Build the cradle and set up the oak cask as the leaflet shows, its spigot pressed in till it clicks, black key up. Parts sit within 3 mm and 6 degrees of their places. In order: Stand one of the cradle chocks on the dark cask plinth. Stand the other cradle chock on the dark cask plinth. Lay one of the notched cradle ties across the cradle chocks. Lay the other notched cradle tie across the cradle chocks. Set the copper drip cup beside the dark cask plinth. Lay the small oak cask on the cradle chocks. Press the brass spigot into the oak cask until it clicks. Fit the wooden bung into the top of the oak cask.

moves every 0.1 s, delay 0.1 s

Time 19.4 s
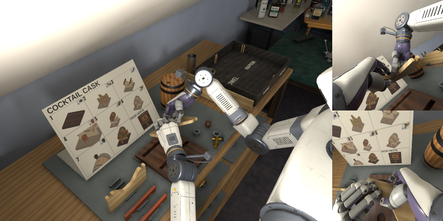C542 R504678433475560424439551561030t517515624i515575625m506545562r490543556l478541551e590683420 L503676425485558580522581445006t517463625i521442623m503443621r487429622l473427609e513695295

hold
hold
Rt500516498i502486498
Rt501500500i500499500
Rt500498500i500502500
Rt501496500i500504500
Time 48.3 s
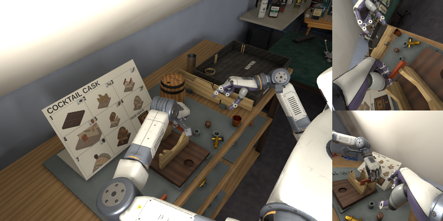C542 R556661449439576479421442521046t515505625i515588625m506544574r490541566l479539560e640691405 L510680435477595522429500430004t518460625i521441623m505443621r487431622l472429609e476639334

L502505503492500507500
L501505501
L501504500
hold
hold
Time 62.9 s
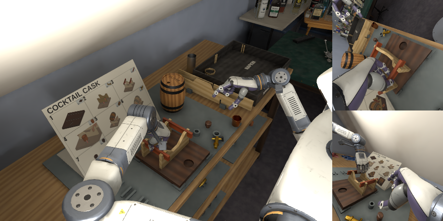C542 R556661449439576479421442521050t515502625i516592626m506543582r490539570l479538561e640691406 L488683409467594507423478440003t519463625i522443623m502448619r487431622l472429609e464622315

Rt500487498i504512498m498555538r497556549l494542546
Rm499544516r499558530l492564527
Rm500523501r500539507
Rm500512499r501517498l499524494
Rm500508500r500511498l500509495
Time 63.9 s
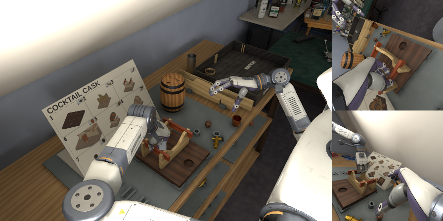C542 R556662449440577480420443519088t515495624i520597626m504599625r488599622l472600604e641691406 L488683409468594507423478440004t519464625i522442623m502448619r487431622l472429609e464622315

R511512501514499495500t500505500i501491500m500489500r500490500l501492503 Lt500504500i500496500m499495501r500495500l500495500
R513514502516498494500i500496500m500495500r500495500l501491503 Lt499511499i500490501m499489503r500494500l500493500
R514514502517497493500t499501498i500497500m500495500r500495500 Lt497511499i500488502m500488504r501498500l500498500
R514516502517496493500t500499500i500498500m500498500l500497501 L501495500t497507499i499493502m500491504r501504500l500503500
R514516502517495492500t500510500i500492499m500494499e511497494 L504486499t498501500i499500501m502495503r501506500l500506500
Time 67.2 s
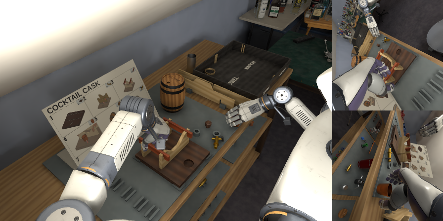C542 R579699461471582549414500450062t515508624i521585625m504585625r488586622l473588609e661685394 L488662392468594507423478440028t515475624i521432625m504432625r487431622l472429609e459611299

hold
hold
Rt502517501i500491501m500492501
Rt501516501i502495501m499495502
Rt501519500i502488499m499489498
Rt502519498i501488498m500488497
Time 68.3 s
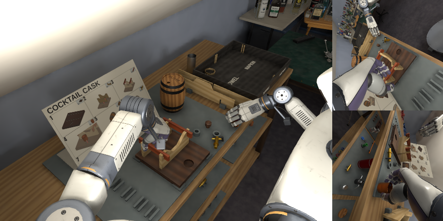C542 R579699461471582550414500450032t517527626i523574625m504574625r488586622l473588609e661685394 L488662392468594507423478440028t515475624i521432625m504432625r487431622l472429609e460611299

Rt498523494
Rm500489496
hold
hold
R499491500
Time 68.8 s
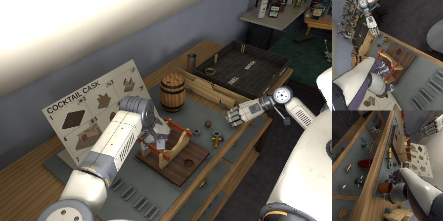C542 R579699461471582550414500450031t514527626i523573625m503574624r488586622l473588609e661685394 L488662392468594507423478440028t515475624i521432625m504432625r487431622l472429609e460611299

R498483498500499500500
R491477492499496500500
R484477483498493501500
R474480474497489502500
R468485467496487502500e488501515
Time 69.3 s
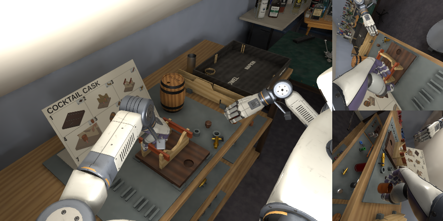C542 R572689454465583544419497442031t514527626i523573625m503574624r488586622l473588609e660684401 L488662392468594507423478440028t515475624i521432625m504432625r487431622l472429609e460611299

R465488465497485502500e484503516
R464490463497484502500e482503517
R464492463498483502500e480503518
R463494463499483502500e476503519
R463496463500483501500e473504518
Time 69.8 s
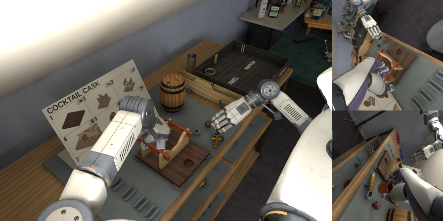C542 R553684435452583530439493421031t514527626i523573625m503574624r488586622l473588609e650685410 L488662392468594507423478440028t515475624i521432625m504432625r487431622l472429609e460611299

R464497463500483501500e469504517
R463499462501482501500e464505515
R463501463502482501500e461506513
R462503462503482500500e457505510
R464504464503483500500e458504507
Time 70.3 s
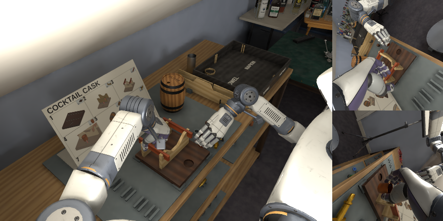C542 R533684415445582516466496406031t514527626i523573625m503574624r488586622l473588609e631687418 L488662392468594507423478440028t515475624i521432625m504432625r487431622l472429609e460611299

R469508469503486500500e464504502 L500500500
R475512475503488500500e472504498
R486515485502493500500
R494515493501497500500
R499511498
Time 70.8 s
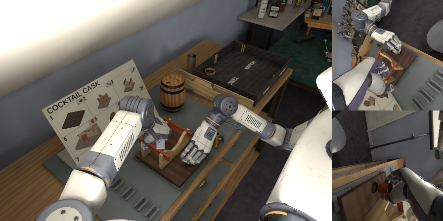C542 R522690404444582510483500402031t514527626i523573625m503574624r488586622l473588609e620689417 L488662392468594507423478440028t515475624i521432625m504432625r487431622l472429609e460611299

hold
hold
hold
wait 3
R501501500500500499500
R501502502501500496500
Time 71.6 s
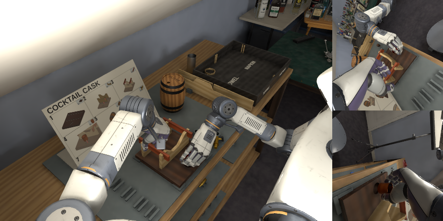C542 R522692404444582510483500401031t514527626i523573625m503574624r488586622l473588609e620689417 L488662392468594507423478440028t515475624i521432625m504432625r487431622l472429609e460611299

R501503503501500494500
R501503503500500495500
R501504501
R500505500
R500505499
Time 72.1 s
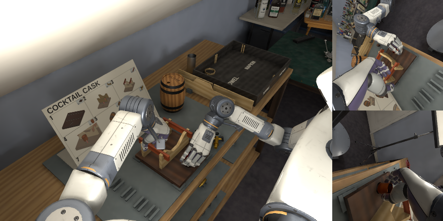C542 R523694405449585510483502401031t514527626i523573625m503574624r488586622l473588609e619688419 L488662392468594507423478440028t515475624i521432625m504432625r487431622l472429609e460611299

R500505500
R500505500
R500506500
R500505500
R500504500
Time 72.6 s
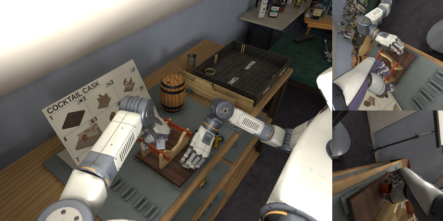C542 R523697405449585510483502401031t514527626i523573625m503574624r488586622l473588609e620689418 L488662392468594507423478440028t515475624i521432625m504432625r487431622l472429609e460611299

hold
hold
R500501500
Le500510502
Re500501499 Le500526502
Le501536504
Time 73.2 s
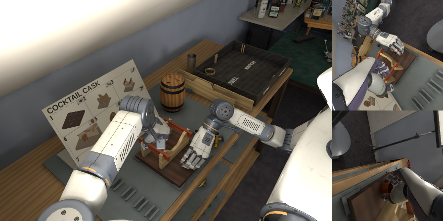C542 R523697405449585510483502401031t513527626i523573625m503574624r488586622l473588609e620689418 L488662392468594507423478440028t515475624i521432625m504432625r487431622l472429609e459616299

Le503538505
Le505539507
Le507538508
Le509537510
Le512538513
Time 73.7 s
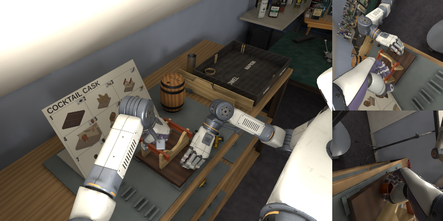C542 R523697405449585510483502401031t513527626i523573625m503574624r488586622l473588609e620689417 L488662392468594507423478440028t515475624i521432625m504432625r487431622l472429609e462636303

Le515538515
Le517537516
Le519535517
Le519531517
hold
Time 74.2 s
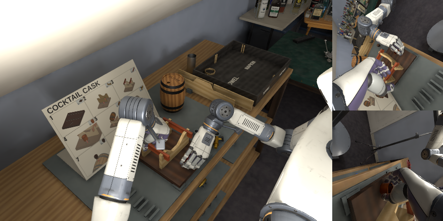C542 R523697405449585510483502401031t513527626i523573625m503574624r488586622l473588609e620689417 L488662392468594507423479440028t515475624i521432625m504432625r487431622l472429609e471654310

hold
hold
hold
Rt501514497i500494499m501493498 L496498496502497497500i500499500
Rt500502500i500499500m500499500 L493497491504493495500e501508487
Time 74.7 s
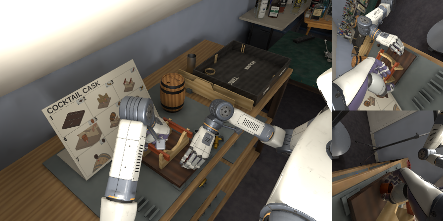C542 R523697405449585510483502401031t513527626i523573625m503574624r488586622l473588609e620689417 L488662392468594507423478440028t515475624i521432625m504432625r487431622l472429609e472656310

Rt500498500i500502500m500502500r500502500l500502500 L490495486506490492500
Rt500496500i500504500m500504500r500504500l500504499 L489494485508488491500
Rt501491498i500508500m500508500r500508500l500507498 L487493483508487490500
R500499500t502478497i499521500m500518501r500516500l500513494 L487494482508486489500
R502492499t502483498i499523499m501512501r500510500l500508496 L487494482508486489500
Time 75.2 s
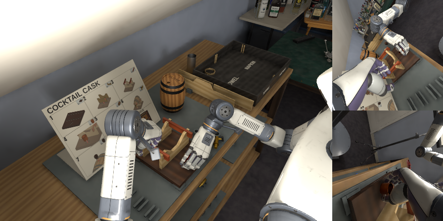C542 R523697405449585510483501401045t513520626i523578625m503581624r488593622l472593608e620689417 L483659385481597514435498424028t515475624i521431625m504432625r487431622l472429609e473662297

R505483499t501491499i498518499m501504501r500503500l500504498 L487494482509486489500
R508473502500502499500i499499500m501495500r500495500l500498501 L487493482509486489500
R509466507499504498500t500502500i499489501r500492500l499496502 L487494481508486489500
R507467519497509497500i500488501r500491500l499495502e493492512 L487494481508486490500
R504472530495514495500i500493500r500491500l500494502 L487494482509486490500
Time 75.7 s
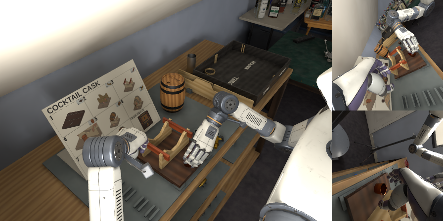C542 R526685407451586511479501402066t515507624i521590625m504586625r488594622l472595607e618686423 L476655376496596526458522412028t515475624i521431625m504432625r487431622l472429609e476668282

R501478535494517494500r500493500 L488494482509486489500
R499480539494518494500l500496501 L487494482508486489500e515514478
R497482540494518494500 L487494482508486489500
R495484541494518494500 L488494482509486489500
R493485543494518494500 L488494481509486489500
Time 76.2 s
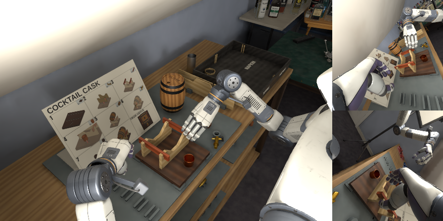C542 R527674426464592514450494413062t515508624i521585625m504586625r488586622l472588609e614680430 L470652367506591541488541410028t515475624i521431625m504432625r487431622l472429609e484675270

R492485543494517494500 L488495481508486489500
R491486544495517494500 L488495481508486490500
R490487545495518494500e483483513 L488495482508486490500
R488488548495518494500e480482513 L489495483508487490500
R486488548494518494500 L490495485508488491500
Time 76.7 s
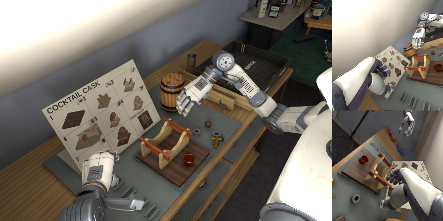C542 R523667449479597513425492434062t515508624i521585625m504586625r488586622l472588609e606671438 L464648358510582556519554418028t515475624i521431625m504432625r487431622l472429609e494680262

R484489549494518494500 L492496487506490492500
R483490550495517494500 L494497491504493494500
R482491552495518494500 L496499495502496497500
R481492552495517495500
R480493549496516495500
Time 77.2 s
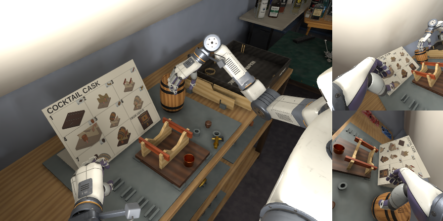C542 R516662475493600506408496462062t515508624i521585625m504586625r488586622l472588609e594657446 L461646353510576564535557426028t515475624i521431625m504432625r487431622l472429609e499683260

R481495544496514496500 L500500500
R484496536497512496500
R488497527498509497500
R493498515
R497500505
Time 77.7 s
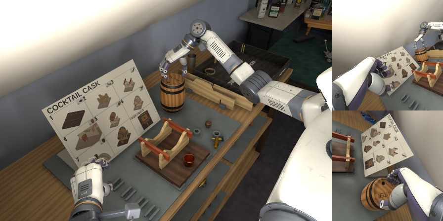C542 R509659494500600499402500482062t515508624i521585625m504586625r488586622l472588609e583642448 L461646353510576564535557426028t515475624i521431625m504432625r487431622l472429609e498683260

hold
hold
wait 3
Rt500499500i500503500
Rt500488500i500514497m500508499r500503499l500501500
Rt500472495i500528492m500520496r500513498l499508497
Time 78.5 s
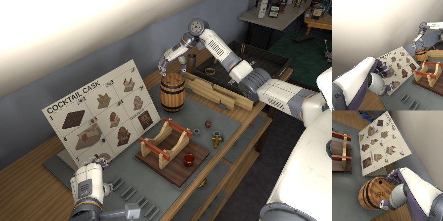C542 R508659494500600500402500482064t515508624i521587625m504586625r488586622l472588609e583642448 L461646353510576564535557426028t515475624i521431625m504432625r487431622l472429609e498683260

Rt501462486i500536485m500531491r500527493l499519491
Rt500470485i500530485m500535485r500536486l499527483
Rt500482486i500517489r500528488l499525482
Ri500507495m500513492r500515492
Rt500497496r500508494l499509491
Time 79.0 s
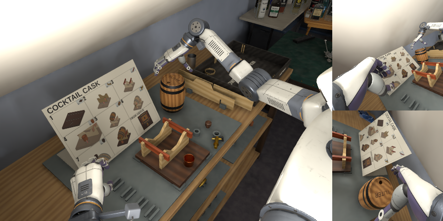C542 R508659494500600500402500482096t515465608i521629608m504628610r488625609l471618591e583642448 L461646353510576564535557426028t515475624i521431625m504432625r487431622l472429609e498683260

Rl499505494
R500505500500501500500t500504504i500495504m500495504r500496504l501498502
R500515501500502500500r500496504
R500523501500502500500t500504504i500495504m500495504r500495504
R500526501t500503503i500497503m500498502r500498502
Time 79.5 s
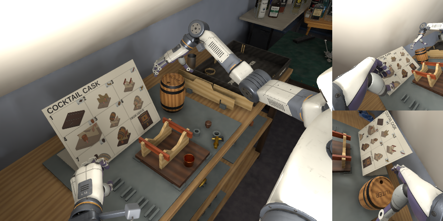C542 R508663495500600500401500484096t515467610i521625611m504625612r488626609l471620589e584645448 L461646353510576564535557426028t515475624i521431625m504432625r487431622l472429609e498683260

R500525500t500503501i500499500m500499500
R500521500t500500501i500499501m500499501
R500513500t500502501i500498501
Rt500509506i500494504m500497502
Rt500499500i500500501m500500501
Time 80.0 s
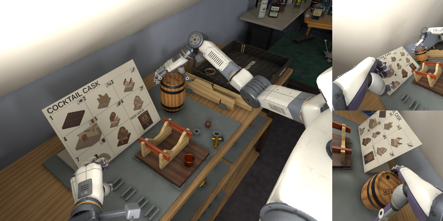C542 R508673495500600500401500484096t515470612i521622613m504623614r488624611l471620589e585649446 L461646353510576564535557426028t515475624i521431625m504432625r487431622l472429609e498683260

Rt500501500i500499500m500499500
Rt500496497i500503498m500501499
Rt500502501i500496503m500495504r500494504l501497503
Ri500498502m500496503
Ri500496503m500496503r500494504l501497503
Rt500502501i500496503m500495503r500495504l500496503
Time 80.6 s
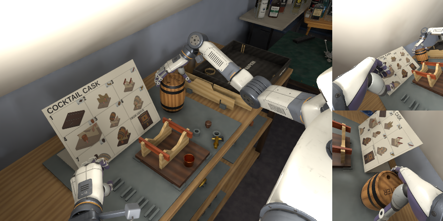C542 R508673495500600500401500484096t515474615i521619616m504618618r488618615l472617592e585649446 L461646353510576564535557426028t515475624i521431625m504432625r487431622l472429609e498683260

Rt500502502i500496503m500496503r500495503l500496504
Rt500503502i500496503m500496503r500494503l500496503
Rt500504502i500495503m500496503r500494503l500496504
Rt500504502i500499500m500495503l500495503
Rt500504502m500495503r499496502l500495504
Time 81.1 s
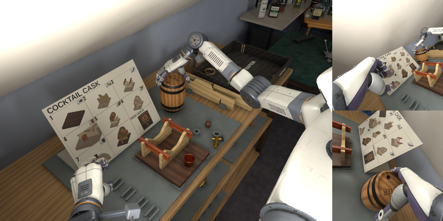C542 R508673495500600500401500484096t515478618i521615619m504613622r488611619l472611597e585649446 L461646353510576564535557426028t515475624i521431625m504432625r487431622l472429609e498683260

R501501500t500503502i500501499m500499500r499496502l500495504
Rt500503502r500496502l500495503
Rt500504503r500497501l500495503
Rt500505503i500501500r500494500
Rt500506503r500499500l500500501
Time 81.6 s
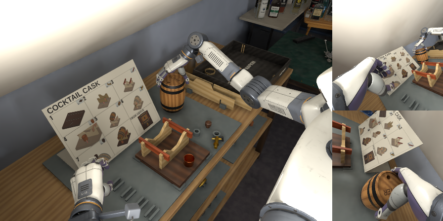C542 R508673495500600500401500484096t515483621i521615618m504612622r487606621l472603603e585649446 L461646353510576564535557426028t515475624i521431625m504432625r487431622l472429609e498683260

Rt500510503i500496502m500496501r500502500l500503498
Rt501524505i499488504m500492502
Rt501536504i499481506m500487503r501500500
Rt501537503i499480506m500485503r501495501
hold
Rm501485502r500501500
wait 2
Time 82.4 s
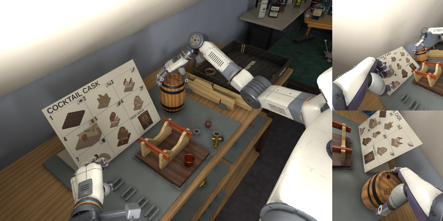C542 R509673495500600500401500484096t515489623i521614619m504612623r487608621l472603603e586649446 L461646353510576564535557426028t515475624i521431625m504432625r487431622l472429609e498683260

R499498500500503500500t500535502r500495501
R499496500500505500500
R499495500500508500500
R500496499500512500500m500484502r500502500
R501496499500516500500
R501496499500518500500i499480506r501495501
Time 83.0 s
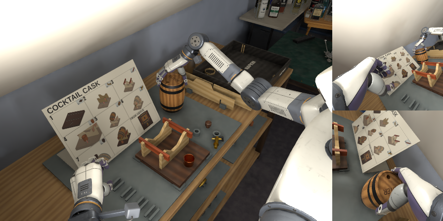C542 R508673495500600500400500498096t515490623i521615619m504613623r487608621l472603603e588653446 L460647353510576564535557426028t515475624i521431625m504432625r487431622l472429609e498683260

R500496499500519500500t499533502r501496501
R500496499500519501500
R500497498501519501500r500501500
R500497498501518500500r500497501
R500497498500516500500
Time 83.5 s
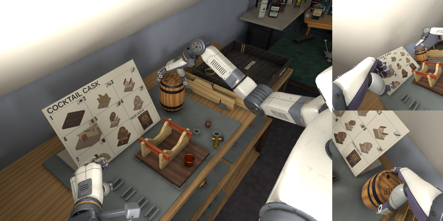C542 R508673494500600500405500532096t515490623i521614619m504613623r487608621l472603603e591659443 L461647353510576564535557426028t515475624i521431625m504432625r487431622l472429609e498683260

R500497499500514500500
R500500499500510500500
R500501499500506500500
R500501499500503500500
hold
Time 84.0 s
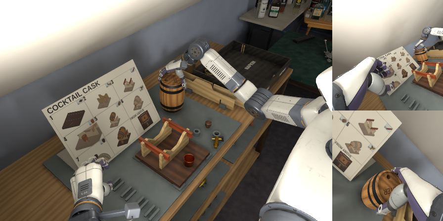C542 R508673494500600500413500549096t515490623i521614619m504613623r487607621l472603603e591660442 L461646353510576564535557426028t515475624i521431625m504432625r487431622l472429609e498683260

hold
Rt500524503i499485505m501487502r501498500l500502499
Rt500508502i500495502m500496501r500499500l500501500
Rt500499500i500501499m500501499r500501500
Rt500498500i500503498m500503498r500503498l500501499
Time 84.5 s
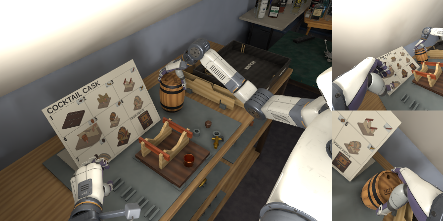C542 R508673494500600500413500550096t514488622i521615618m504613622r487608621l472604602e591660442 L461647353510576564535557426028t515475624i521431625m504432625r487431622l472429609e498683260

Rt500497499i500505496m500505496r500505497l500504498
Rt501487494i500511491m500511490r500515490l499515488
Rt502475482i500513490m500514488r500518488l498518485
Rt502481486i500509493m500510492
Rt500492492i500503498m500503498r501506495
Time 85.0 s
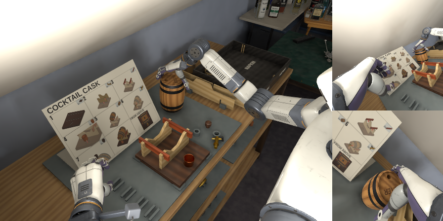C542 R508673494500600500413500550096t516470613i521629608m504628610r487626609l471621588e591660442 L461647353510576564535557426028t515475624i521431625m504432625r487431622l472429609e498683260

Ri500498502
hold
hold
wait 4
R500498500
R500491500
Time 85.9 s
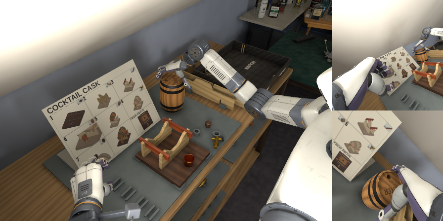C542 R508673494500600500413500550096t515466609i521627610m504627611r488628607l470623586e591660442 L461646353510576564535557426028t515475624i521431625m504432625r487431622l472429609e498683260

R500481500
R501471500499502502500
R503467500497503505500
R506476501495506510500
R509490501493509514500
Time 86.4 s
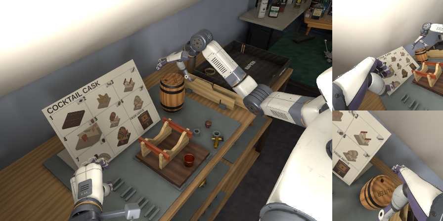C542 R509660494493600497416496554096t515466609i521627610m504627611r488628607l470623586e590657444 L461646353510576564535557426028t515475624i521431625m504432625r487431622l472429609e498683260

R510502501492510515500
R510505501492511515500
R509506501491511515500
R508506500491510515500
R508507500491510514500
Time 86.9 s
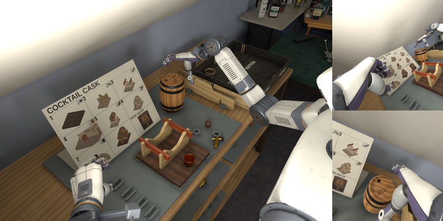C542 R513662494464593487431483570096t515466609i521627610m504627611r488628607l470623586e597668439 L461646353510576564535557426028t515475624i521431625m504432625r487431622l472429609e498683260

R509509500491510514500
R509510500491510514500
R508510500491511515500
R508510500490511515500
R508511500490510514500
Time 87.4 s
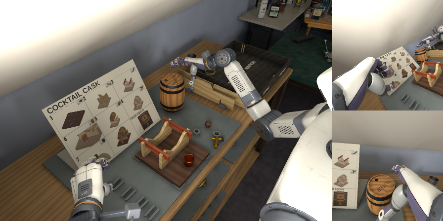C542 R516666494438577482451480585096t515466609i521627610m504627611r488628607l470623586e602680429 L461646353510576564535557426028t515475624i521431625m504432625r487431622l472429609e498683260

R508512500491510514500
R508513499491511514500
R508514499491511514500
R508514499491510515500e495518469
R507515499491510515500e498516471
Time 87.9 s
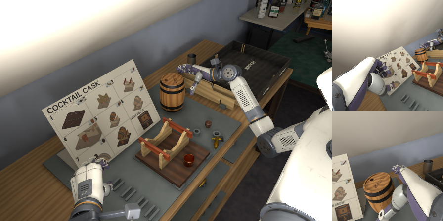C542 R520671494418555485472485595096t515466609i521627610m504627611r488628607l470623586e602690415 L461646353510576564535557426028t515475624i521431625m504432625r487431622l472429609e498683260

R507517499491511515500e510514476
R508516499491511514500e520511481
R508517498492510515500e521510482
R507517498493510515500e518509482
R505517498493509513500e514508483
